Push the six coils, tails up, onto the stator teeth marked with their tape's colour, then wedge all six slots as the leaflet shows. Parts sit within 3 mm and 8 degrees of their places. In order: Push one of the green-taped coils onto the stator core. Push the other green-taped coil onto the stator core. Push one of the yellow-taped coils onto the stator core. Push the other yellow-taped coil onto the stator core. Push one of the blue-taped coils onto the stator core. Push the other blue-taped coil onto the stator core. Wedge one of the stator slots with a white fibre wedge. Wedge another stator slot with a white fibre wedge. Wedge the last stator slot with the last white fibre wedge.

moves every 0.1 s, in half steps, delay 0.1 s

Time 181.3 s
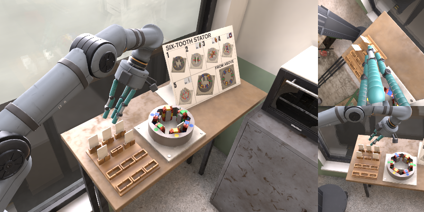C542 R464647394459584464434500575028e461574374

R500506500
R495514497
R490522492
R485528487
R484532485
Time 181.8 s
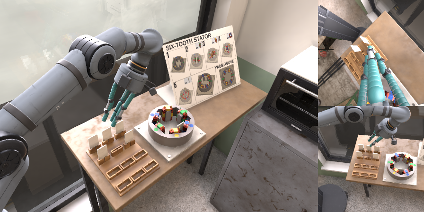C542 R463650393458583464434500575028e460575374

R484532485
R487526489e483512498
R492516494
R497508497
hold
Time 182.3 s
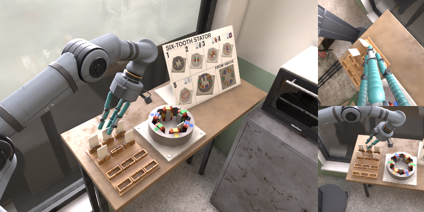C542 R460657390458583464434500575027e456577373

hold
R500500500500500500473
hold
hold
hold
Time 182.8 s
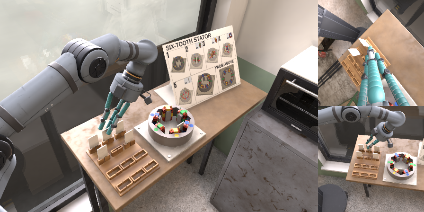C542 R460657390458583464434500575020e456577373

hold
hold
hold
hold
hold
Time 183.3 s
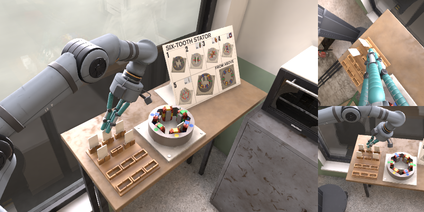C542 R460657390458583464434500575008e456577373

R500494500
R500486500
R500464500
R500440500500498500500
R504416501502496500500
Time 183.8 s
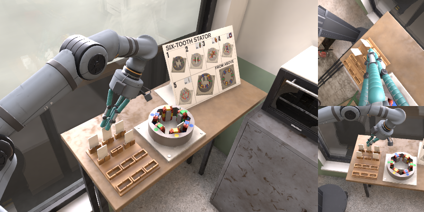C542 R460652390459584464434500575007e455575373

R511404504504490499500
R518410508508482500500
R527426512510474500500
R534454513512470499500
R536480514514468497500
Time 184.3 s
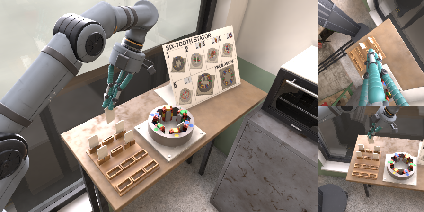C542 R465629392466587465423496563007e456561370

R534494515514468497500
R534498515513468495500
R537502516513468495500
R537502516511466495500
R537502516511466495500
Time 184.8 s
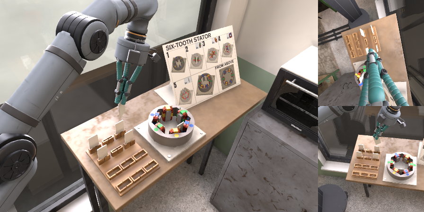C542 R474628396480592467407493537007e458560371

R537500516509466496500
R536500514509466494500
R536500514509466494500
R535500517507466494500
R537500516504464493500
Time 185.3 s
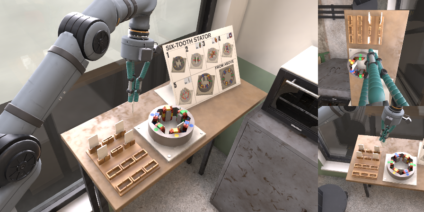C542 R484628400494595470400495505007e458560371

R537500516504464493500
R537500516504466493500
R536500514503466493500
R536500514500466492500
R535500517500466492500
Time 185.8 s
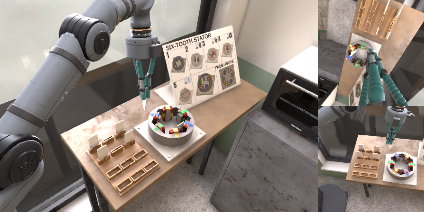C542 R494628404510596473404502472007e458561372

R535500517498464492500
R537498516498464492500
R537498516498466492500
R537498516496466491500
R537500516496466491500
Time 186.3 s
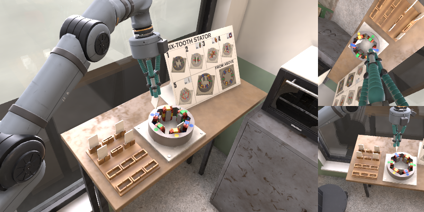C542 R503628408525594476418507442007e458562373

R535500517494466491500
R535498517494466491500
R537498516491466490500
R537500516491468490500
R535506517489468490500
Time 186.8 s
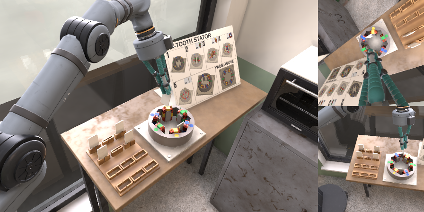C542 R513628412539590480442508419007e458564374

R536514514489468490500
R534532515489470490500
R530544514490474492500
R521540510494482493500
R512526506497492497500
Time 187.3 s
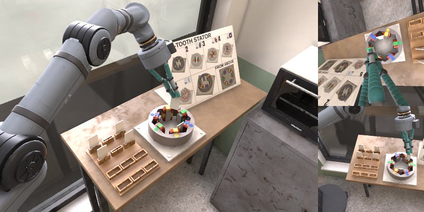C542 R522635415551584483465502406007e458567375

R502510501
R500502500500498500500
hold
hold
hold
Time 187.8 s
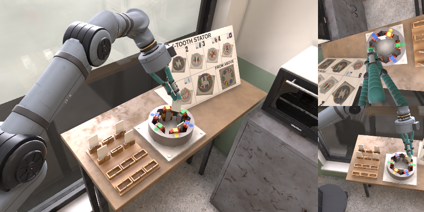C542 R522638416553583484468502405007e458567376

R497504503502502500500
R495508505503502497500
R497512503
R498510500
R500506502
R501504504
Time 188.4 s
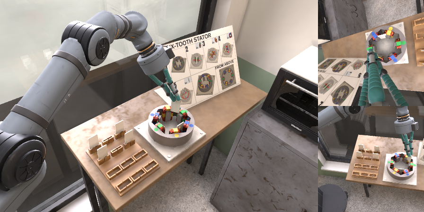C542 R522640417554583485467504406007e457567376

R502502508
R502502508
R503502503
R501502498
R501502494
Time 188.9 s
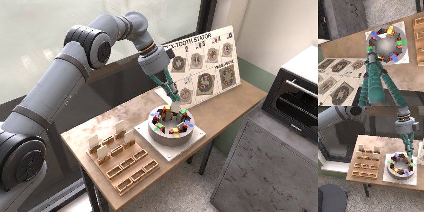C542 R522640418554583484467503406007e458570377

R500504490
R499508496
R499508502
R501506504
hold
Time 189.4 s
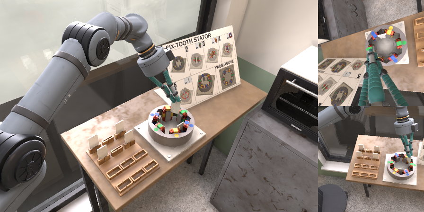C542 R522642417554583485467504406007e458568376

hold
hold
hold
R500502500
R500506500
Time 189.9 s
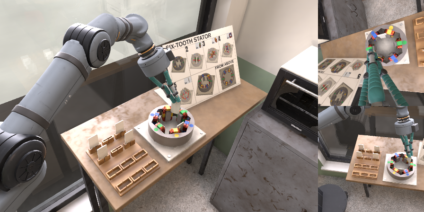C542 R522642417553583485467504406007e458569376

R500518502
R500530502
R500540502498500500500
R500546502
R500544502498500500500
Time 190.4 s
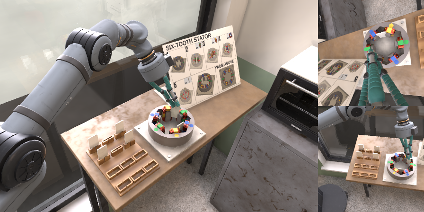C542 R522649417553583484467503406007e458572377

R500534502
R502520500
R500510500
hold
hold
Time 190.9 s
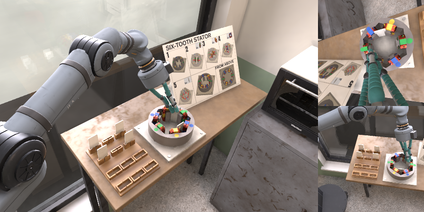C542 R522655417553583483467502405007e459577379

hold
R500500500500500500511
hold
hold
hold
R500496500
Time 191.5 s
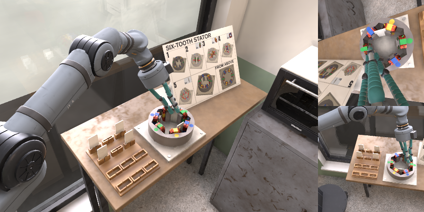C542 R522655417553583483467502405018e459577379

R500488500
R496474499499498502509
R486454495497492505500
R471448488494484510500
R455458482493478516500
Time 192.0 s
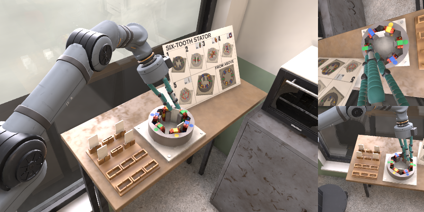C542 R520648417552584485471500404027e458572378

R446476478492474520500
R445490476492470520500
R445500476492468518500
R443502476492470518500e482456475
R443500476492470520500e482460475
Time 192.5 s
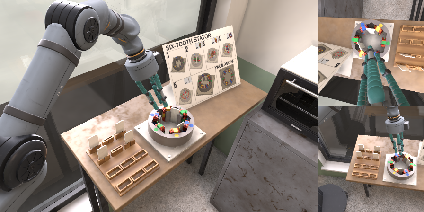C542 R506644411541591492499491400027e454553370

R441500477494468520500e487460472
R443502476496468517500
R445502476498468517500
R444500478498468519500
R444500478498466517500
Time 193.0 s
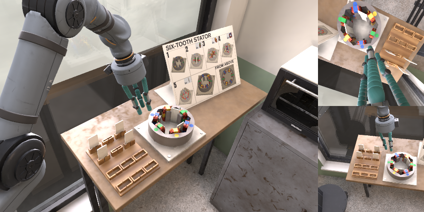C542 R490644405528596499531490405028e450542362

R444500478500466516500
R443500476500466516500
R446504478501468514500
R450510479501470514500
R459516485501478512500
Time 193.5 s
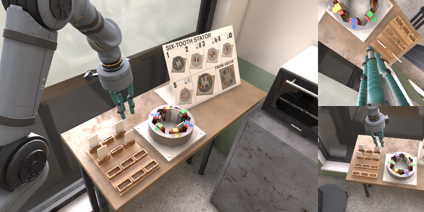C542 R475645399514599506560496420028e447535353

R477520491502486508500
R489518496
hold
hold
hold
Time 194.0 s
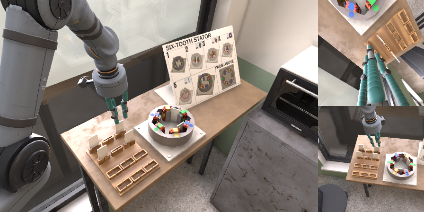C542 R470648397509599508567500425027e447534352

hold
R498504499
R496508499
R496518501
R499528502
R500532502
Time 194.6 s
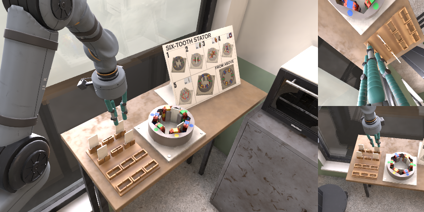C542 R469651397509599508566500425028e447535353

R503530503
R502522501
R500510502
R500504500
hold
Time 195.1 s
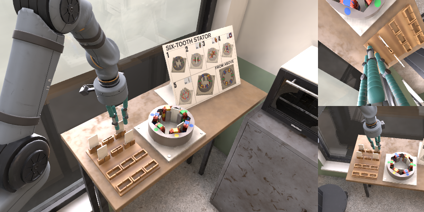C542 R470657398509599508566500425028e449538357

hold
R500500500500500500473
hold
hold
hold
hold
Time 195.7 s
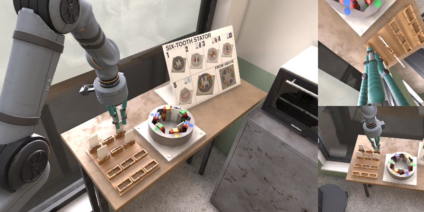C542 R470657398509599508566500425014e449538357

hold
hold
hold
R500498500
R500494500
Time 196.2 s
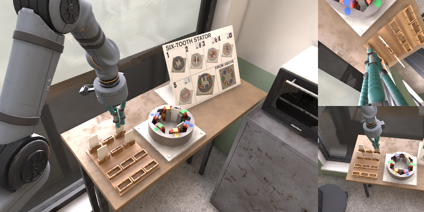C542 R470657398509599508567500425008e449538357

R500484500
R500462500
R502438500
R511418504
R525412511
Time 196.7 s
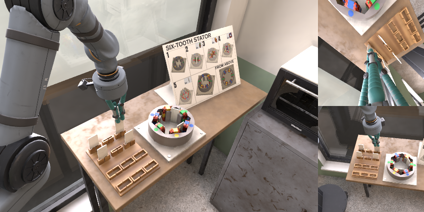C542 R470649398509599508567500425007e447535353

R550424521
R573442532500500502500
R591468538500500502500
R602488540
R604500541
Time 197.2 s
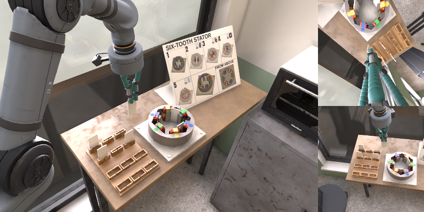C542 R485631404508599508567500425007e454535350

R600506542
R587518537501498498500
R570530529
R543532519
R523524511
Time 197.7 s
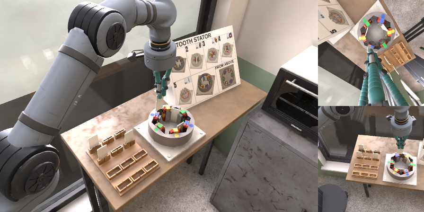C542 R509634413508599507567500426007e470552360

R509512504
hold
hold
hold
hold
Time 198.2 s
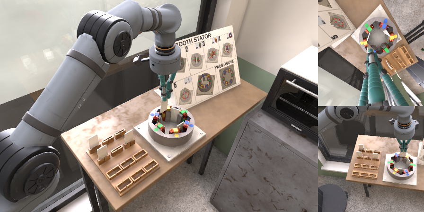C542 R512637415509599508567500426007e472555361

R500508500500502500500
R500514500500506500500
R500516500
R500512498
R500508500
R499502502
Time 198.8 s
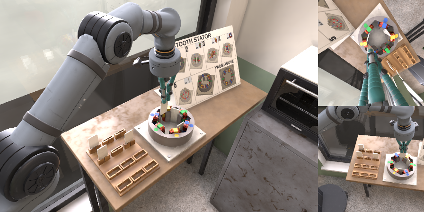C542 R512640415509599508565500424007e472555361

R495502505
R494504508
R497504505
R504502501
R507502496502500501500
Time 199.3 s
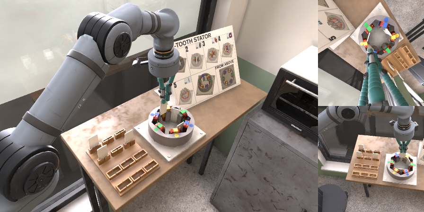C542 R511641415510599507565499424007e472556362

R509502494
R503504495
R498506500
R497506503
hold
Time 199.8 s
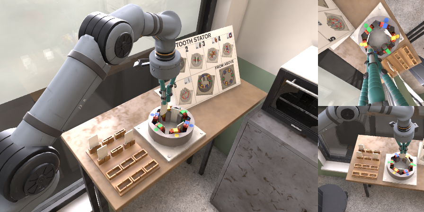C542 R512642415509599509565501424007e473556361

hold
hold
R500502500
R500506500
R500518500
R500530500
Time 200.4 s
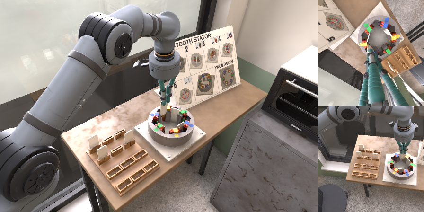C542 R512643415509599508565500424007e472556362

R500540500
R500544500
R500542500
R500534500
R500520500
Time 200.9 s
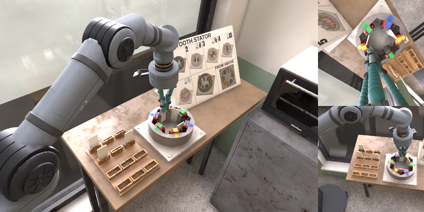C542 R512653415509599508565500424007e473560364

R500510500
R500504500
hold
hold
R500502502
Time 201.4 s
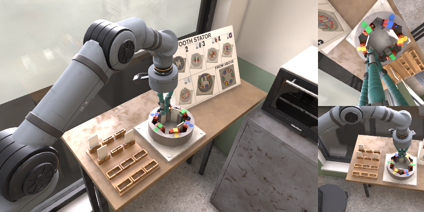C542 R512655415509599508565501424007e474561364

hold
hold
hold
R500502500500500500511
hold
hold
